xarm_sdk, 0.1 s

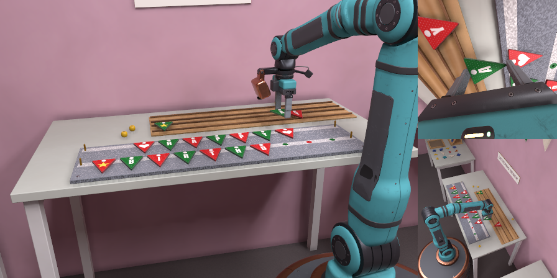R 554 -58 66, 0 0 -100, -98 21 0, 82. Camera -554 694 499, 86 -36 -38, -39 -92 -3
arm.set_servo_cartesian([554.4, -57.7, 66.2, -179.7, -0.1, -102.2])
arm.set_gripper_position(633)

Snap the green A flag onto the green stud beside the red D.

arm.set_servo_cartesian([493.5, -26.1, 66.3, -179.9, 0.0, -102.3])
arm.set_gripper_position(557)
